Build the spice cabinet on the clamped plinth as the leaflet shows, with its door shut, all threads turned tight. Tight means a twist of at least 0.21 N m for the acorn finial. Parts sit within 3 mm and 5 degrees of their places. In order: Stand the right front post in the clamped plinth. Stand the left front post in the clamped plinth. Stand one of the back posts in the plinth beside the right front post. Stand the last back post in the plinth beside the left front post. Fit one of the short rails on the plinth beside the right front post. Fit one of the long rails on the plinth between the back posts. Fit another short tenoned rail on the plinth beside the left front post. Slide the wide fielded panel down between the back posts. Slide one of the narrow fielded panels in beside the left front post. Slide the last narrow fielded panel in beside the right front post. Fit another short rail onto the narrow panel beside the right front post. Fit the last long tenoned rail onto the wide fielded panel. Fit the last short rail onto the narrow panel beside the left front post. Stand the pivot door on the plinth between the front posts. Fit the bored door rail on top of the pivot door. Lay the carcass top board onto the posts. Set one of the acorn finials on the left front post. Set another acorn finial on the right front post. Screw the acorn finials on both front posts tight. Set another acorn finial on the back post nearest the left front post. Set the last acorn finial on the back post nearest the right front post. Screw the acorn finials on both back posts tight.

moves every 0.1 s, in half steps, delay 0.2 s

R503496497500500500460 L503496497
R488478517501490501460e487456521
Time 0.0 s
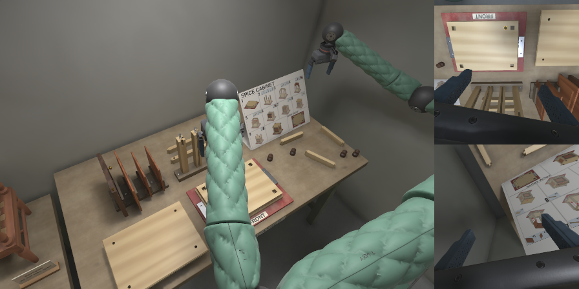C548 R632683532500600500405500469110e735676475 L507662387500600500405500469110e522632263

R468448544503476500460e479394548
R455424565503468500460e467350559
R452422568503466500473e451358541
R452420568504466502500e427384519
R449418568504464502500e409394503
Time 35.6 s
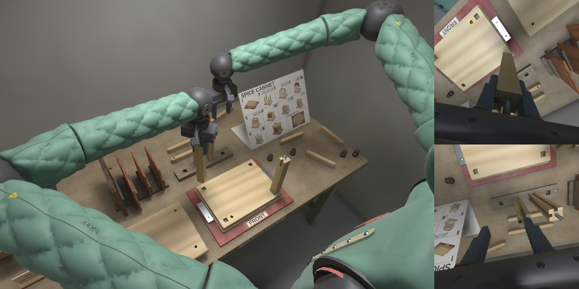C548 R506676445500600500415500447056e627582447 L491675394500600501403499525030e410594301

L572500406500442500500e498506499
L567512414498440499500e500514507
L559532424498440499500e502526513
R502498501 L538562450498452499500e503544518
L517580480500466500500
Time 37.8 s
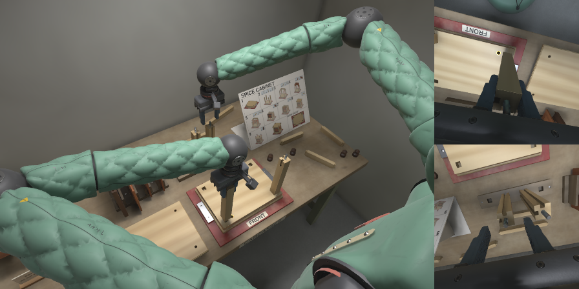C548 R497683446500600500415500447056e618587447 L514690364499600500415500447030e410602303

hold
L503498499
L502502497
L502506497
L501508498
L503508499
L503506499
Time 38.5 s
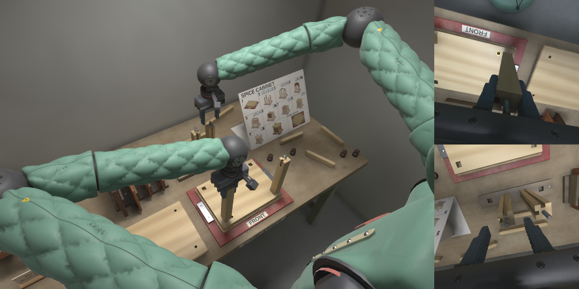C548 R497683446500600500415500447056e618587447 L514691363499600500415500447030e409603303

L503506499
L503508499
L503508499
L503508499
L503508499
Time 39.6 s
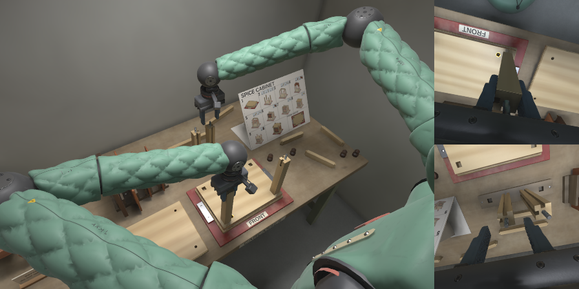C548 R497683446500600500415500447056e618587447 L514696364499600500415500447030e410606304

hold
hold
hold
R503528499 L502498497500500500518
R503560499 L502492497
R504574498e475550503 L503456499
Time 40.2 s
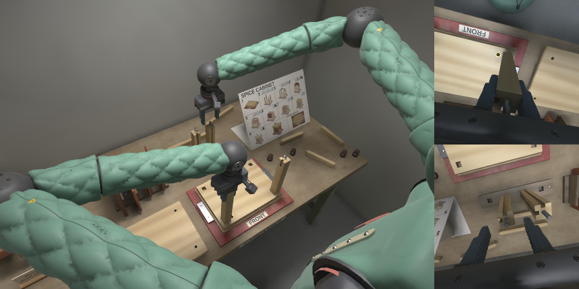C548 R497685446500600500415500447056e618588447 L514696363499600500415500447030e410606304

R503560499e476540501 L502418501
R504546498 L503398499
R504532498500500500460 L503398499
R504518498500500500460 L496400502e496446476
R501504498500500500460 L484408511
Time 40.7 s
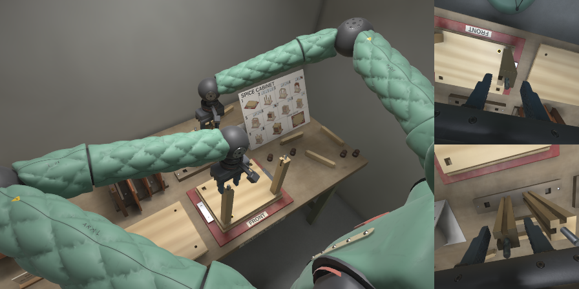C548 R498701446500600500415500447056e615596448 L514677364499600500415500447048e409595300

R500498500500500500460 L456438529
R500496500500500500470 L432470545
L418490553
L417494555e487510471
L417496555500500500500e490510478
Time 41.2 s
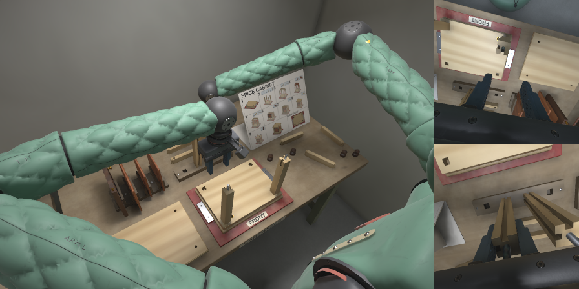C548 R497702446500600500415500447030e614597448 L500663372500600500415500447048e407589291

L420494554e494510487
L422494553502502501500e497510493
L426494551
L456496529
L486496510
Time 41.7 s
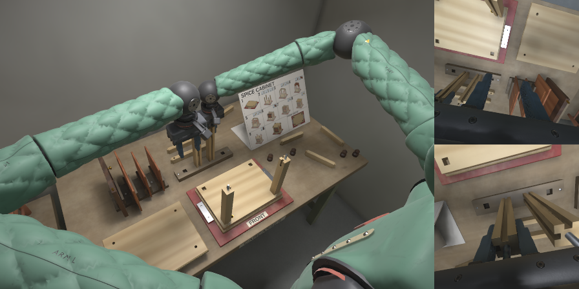C548 R497702446500600500415500447030e615597448 L478662387500600500415501447048e405590285

hold
L506496499
hold
hold
hold
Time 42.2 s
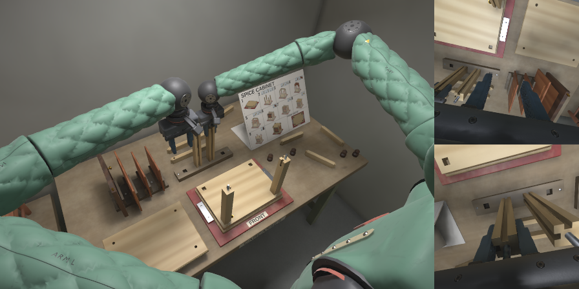C548 R497702446500600500415500447030e615597448 L476662388500600500415500447048e405590285

R503454499e497486498
R507410497500504500500e507464497 L504500505500500500508
R524396491500520500500e525450497 L509510539
R547412484500536500500 L515524575
R565432486500552500500 L519532594
R577452482500564500500e559470499 L519534599e533522598
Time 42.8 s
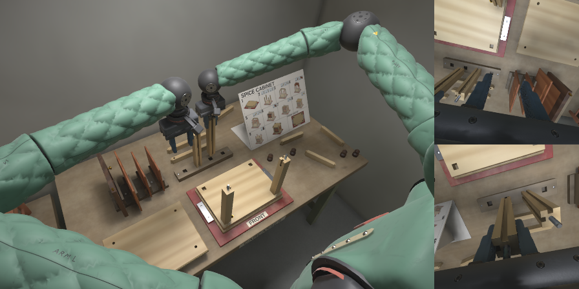C548 R500685445500600500410500455030e622585447 L476664394500600500415501448055e407591293

R581466475500568500500e562474498 L516534599e539522597
R582472473500568500500e561478496 L514530596e539526592
R583482472500568500500e563486497 L513532593e543530590
R586488471500568500500e566490496 L514534591502498501500e547532591
R588494472498568499500e565494493 L513540581e542536580
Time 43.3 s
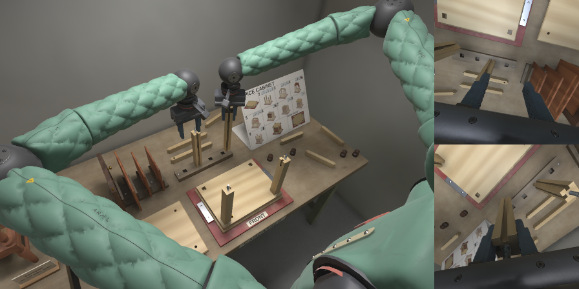C548 R520675440500600501401500513030e642576446 L480674421500600500415500447056e416596316

R587500474498570499500e564500492 L509546565e536540567
R569516479500570500500e544510497 L504530535
R548538483500566500500e522518502
R525562487500552500500e495530509
R510572492501538498500
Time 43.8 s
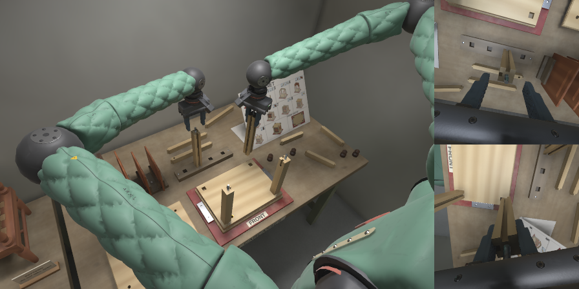C548 R540676434500600500424500565030e658574444 L483684437500600500415500447056e423601328

R502548497501520498500
R501518498500508500500
hold
hold
hold
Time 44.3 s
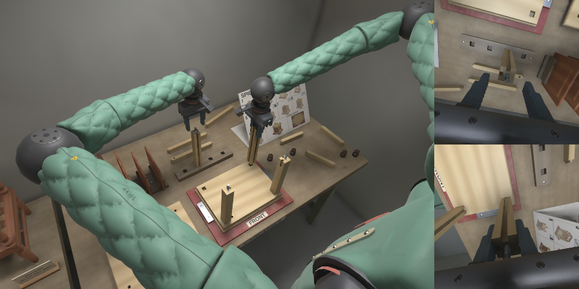C548 R544690433500600500447500585030e658580445 L483684437500600500415500447056e423601328

hold
hold
hold
R499496497
hold
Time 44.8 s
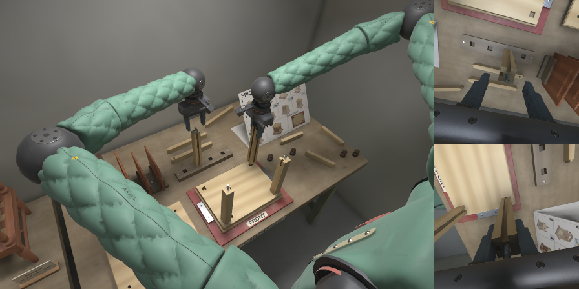C548 R544690433500600500447500585030e658580445 L483684437500600500415500447056e423601328

hold
hold
R498496496 L498496496
R496496495
L498496496
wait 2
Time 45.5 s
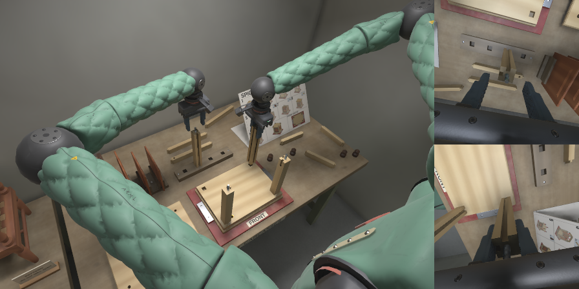C548 R544690433500600500447500585030e657579445 L482683437500600500415500447056e423601327

hold
R499500497
R499504497
R500506496
R500506496
R499506497
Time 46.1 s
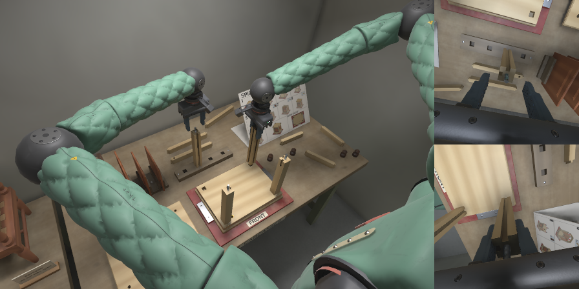C548 R544691432500600500447500585030e657580446 L482683437500600500415500447056e423601327

R499506497
R499506497
R499506497
R499506497
R499506497
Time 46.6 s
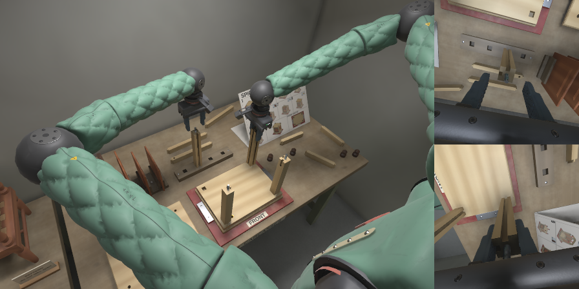C548 R544694433500600500447500585030e656582446 L482683437500600500415500447056e423601327

R499508497
R499508497
R499506497
hold
R499496497
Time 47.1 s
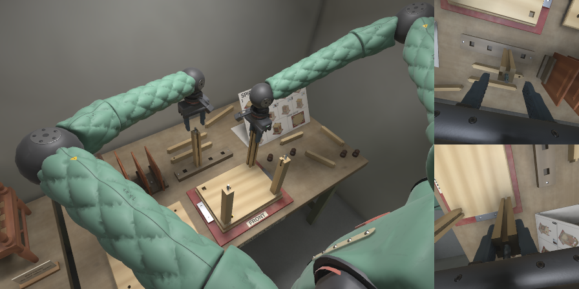C548 R544696433500600500447500585030e656583446 L482683437500600500415500447056e423601327

hold
hold
hold
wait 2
R500496496500500500518 L499528497
R500490496 L499560497
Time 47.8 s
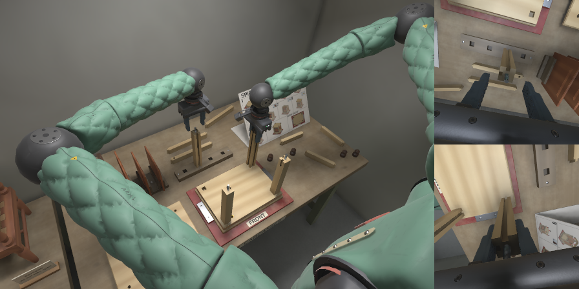C548 R544696433500600500447500585030e656583446 L482683437500600500415500447056e423601327

R499454497 L500574496
R498412499e508466491 L500562496e510540518
R504394498501498498500e515458488 L500546496e511530516
R514400499501492498500e525464487 L500534496500502500460e511528516
R543440517498476499500e550492488 L499518497500502500460
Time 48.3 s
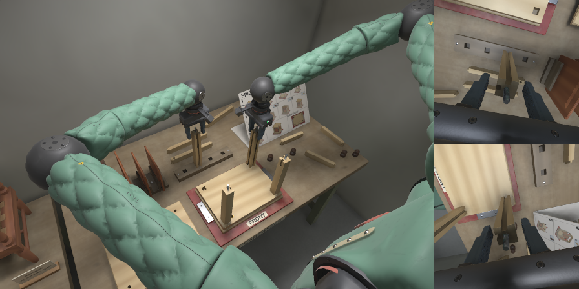C548 R544684433500600500447500585048e660576444 L482698437500600500415500447056e424609329

R575478539498458499500e576516488 L500504500500500500460
R593498551500450500500e589532485 L500498500500498500470
R596500554500448500500e587530481 L501498498
R595500552500448500500e580528477
R593502548501446498500
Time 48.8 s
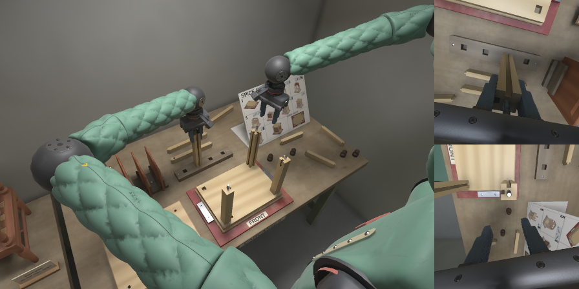C548 R560674441500600500423500564048e683578439 L482702437500600500415500447030e424611330

R591512542501444498500e581552475
R592520538500442500500e582570473
R594534530501440498500e572558471
R591546523501438498500e563544471
R583558511500440500500
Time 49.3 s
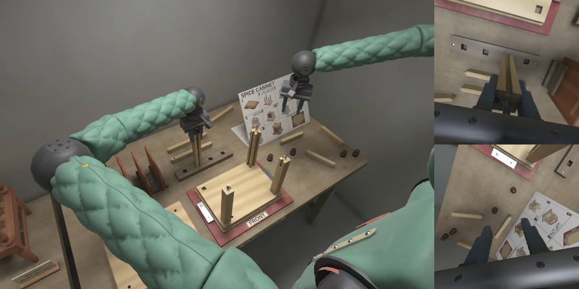C548 R585677454500600500402500518048e708591429 L482702437500600500415500447030e424611329

R576566502500444500500e550556472
R569574495501446498500
R566580489501446498500
R562580487502448501500
R563582485500448500500
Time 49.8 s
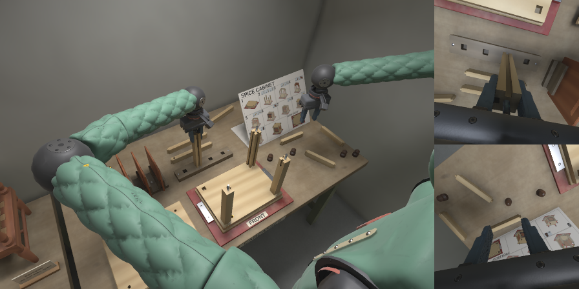C548 R607696456500600500406500465048e723603420 L482702437500600500415500447030e424611329

R563582485500448500500
R561582486500448500500e516516486
R550580488500456500500
R539576491500468500500
R523548493500482500500
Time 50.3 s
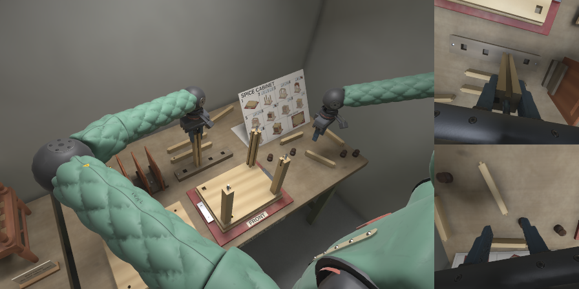C548 R623719453500600500433500426048e731610413 L483702437500600500415500447030e424611329

R508514495
hold
hold
hold
hold
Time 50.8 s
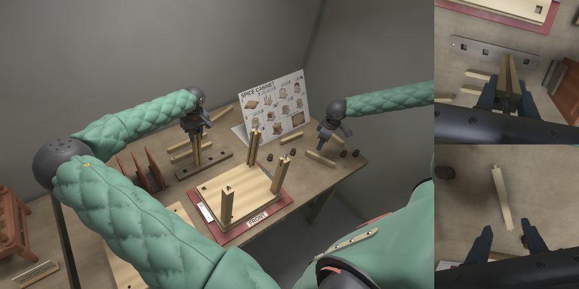C548 R627728452500600500442500418048e732612412 L482702437500600500415500447030e424611329

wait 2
L499454497
L501412494e502462501
Re487496513 L503390480e495450490
L508402460e490460482
L512418439e481466467
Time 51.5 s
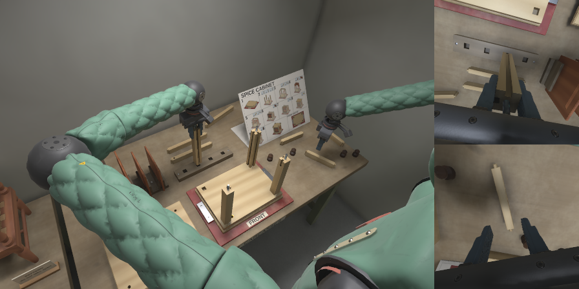C548 R627728452500600500442500419048e732612412 L482693437500600500415500447030e423606328

L516442421e478476460
L520468407e475484454
L523490402e475498454
L522520403500502500500e479510461
L519542413
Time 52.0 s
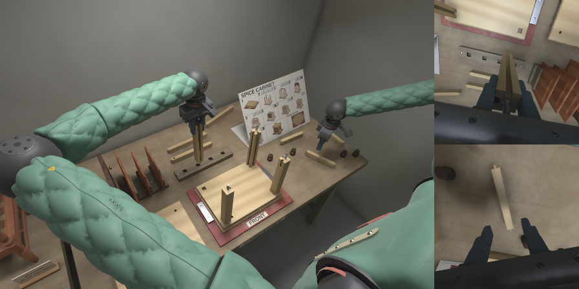C548 R627727452500600500442500419048e732611413 L487675417500600500415500447030e415596313

L515564430
L510568454
L505546477
L501512491
hold
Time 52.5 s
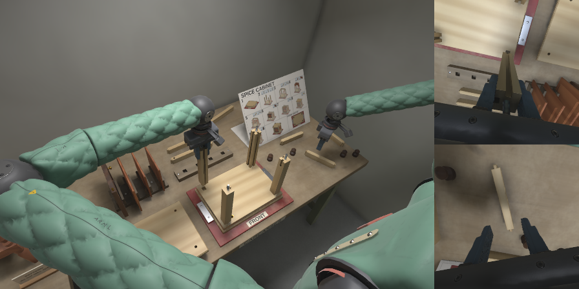C548 R627727452500600500442500419048e732611413 L491689399500600500415500447030e411603306

L500496496
hold
hold
hold
hold
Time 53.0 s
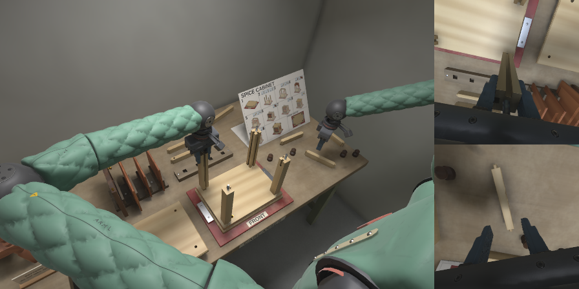C548 R627727452500600500442500419048e732611413 L491690399500600500415500447030e411603306

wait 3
L498500499
L498504499
L499506497
L499506497e506500513
L499506497e506500513
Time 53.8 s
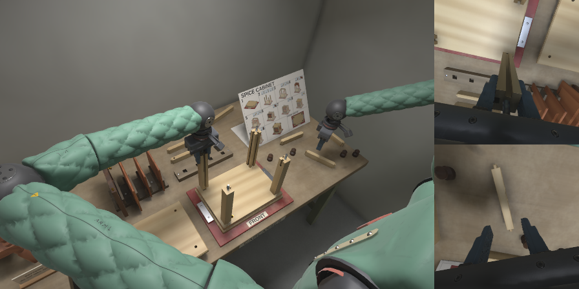C548 R627727452500600500442500419048e732611413 L491691399500600500415500447030e411604306

L501506498e506510513
L500508496e504512509
L499506497e504510509
L499506497
L499508497
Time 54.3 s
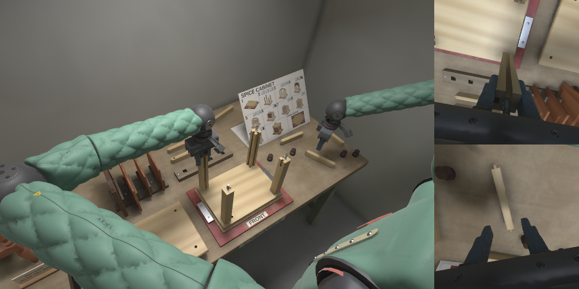C548 R627727452500600500442500419048e731611413 L491693399500600500415500447030e411604307

L499508497
L499508497
L499506497
hold
L499498497
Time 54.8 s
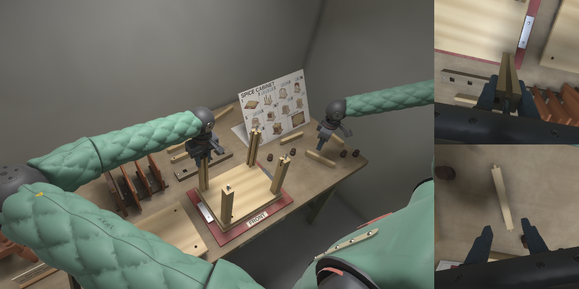C548 R627727452500600500442500419048e731611413 L491696399500600500415500447030e411606307

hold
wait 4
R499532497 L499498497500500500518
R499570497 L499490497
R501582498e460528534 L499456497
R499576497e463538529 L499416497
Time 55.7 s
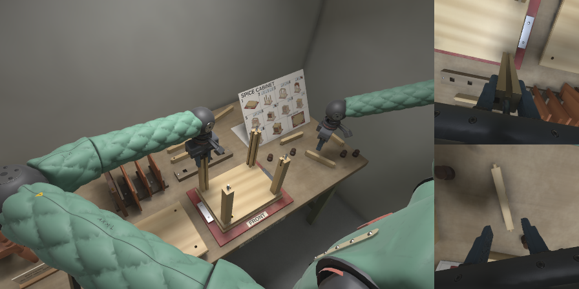C548 R627730452500600500442500419048e730611414 L491696399500600500415500447030e411606307

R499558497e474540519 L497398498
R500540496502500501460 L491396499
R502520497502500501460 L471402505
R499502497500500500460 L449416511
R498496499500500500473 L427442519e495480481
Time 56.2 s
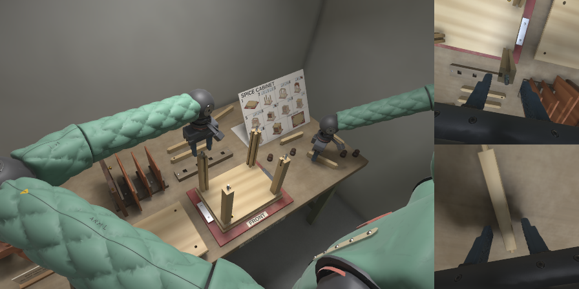C548 R627750452500600500442500419038e724620419 L490674400500600500415500448048e410594303

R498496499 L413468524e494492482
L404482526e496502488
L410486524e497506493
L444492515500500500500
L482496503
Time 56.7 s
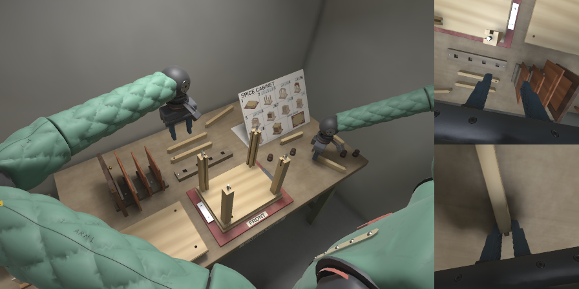C548 R627750452499600500442500418017e724620419 L471663405500600500415500447048e408591296

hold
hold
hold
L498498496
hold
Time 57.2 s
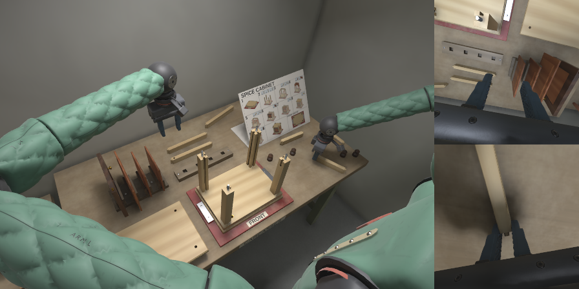C548 R627750452499600500442499419017e725620419 L464662408500600500415500447048e408591295

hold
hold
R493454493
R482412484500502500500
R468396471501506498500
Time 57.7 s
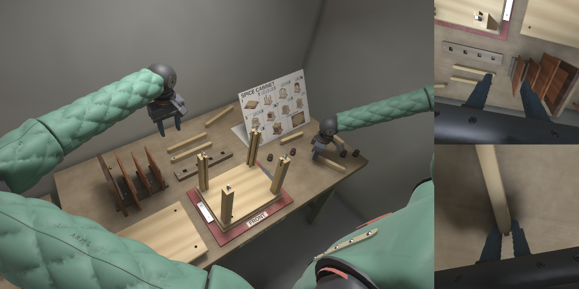C548 R627750452499600500442500419017e725620419 L464662408500600500415500447048e408591295

R459406463499508497500e493482507
R451410461498508499500e483478516
R451410461498506499500
R453410462498506499500
R453408459498508499500
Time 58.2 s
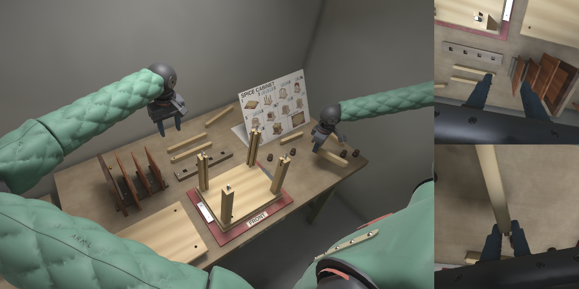C548 R618726445500600500438500422017e728614416 L464662407500600500415500447048e408591294

R453410459498508499500
R453410459498508499500e467476527 Le503508511
R450408460498508499500
R448412459499506497500
R446418455499506497500
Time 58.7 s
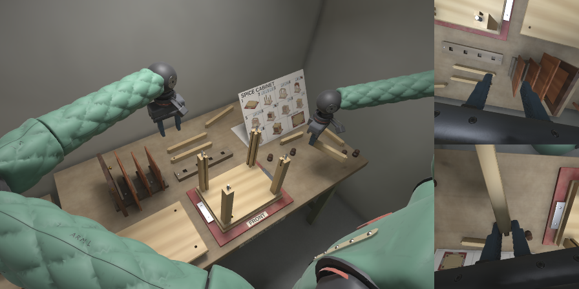C548 R605700434501600499432500427017e724608420 L464662408500600500415500447048e408592295

R442418450498508499500
R438428448498508499500e438466544
R431434444498508499500e420462549
R425442439498508499500e409464552
R424452437498508499500e403470551
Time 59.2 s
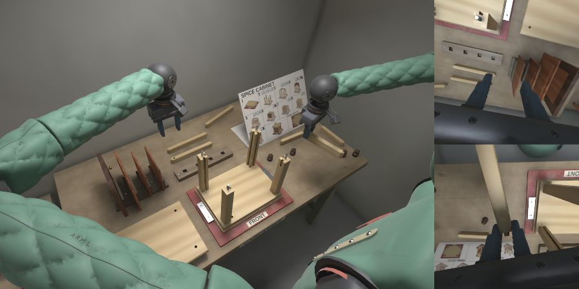C548 R589679422502600498427500432017e710600429 L464662408500600500415500447048e408591295

R421460434498508499500e391470550
R421470434498508499500e391476548
R418476431498508499500e383480545
R417480432497508501500e376480536
R415482431497508501500e372480532
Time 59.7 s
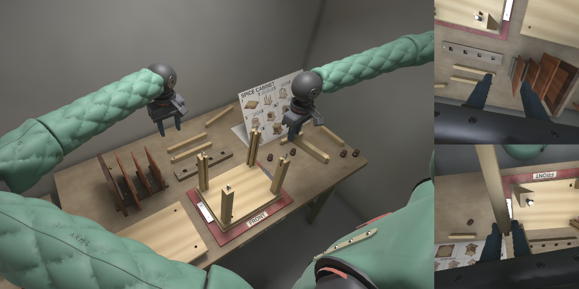C548 R570669407503600497422501437017e688593439 L464662408500600500415500447048e408591295

R418484431498508499500e373484527
R418484431498506499500e374486521
R417484432498506499500e376486515
R417480432497508501500e376488506
R424476437499508502500
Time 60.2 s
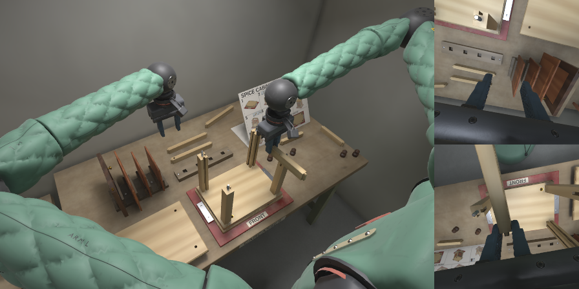C548 R548665389504600496418501443017e655586447 L464662408500600500415500447048e408591295

R455482458
hold
hold
hold
hold
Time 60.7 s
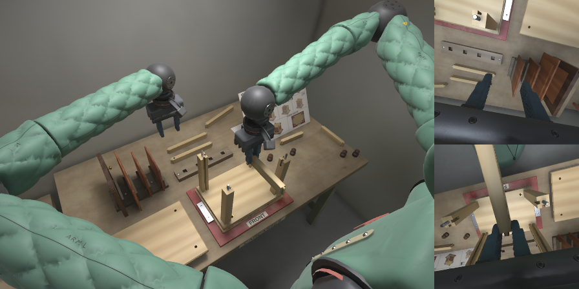C548 R532662377504600495415500447017e634583448 L463662407500600500415500447048e408591295

hold
hold
R501498498
hold
R504498500
